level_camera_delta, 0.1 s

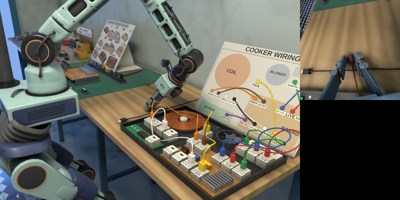R 5 429 1004, -47 75 46, 70 0 71, 25. Base. Camera 1257, 0 38 93, 100 0 0

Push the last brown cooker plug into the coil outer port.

R500500500500500500475 B500500500
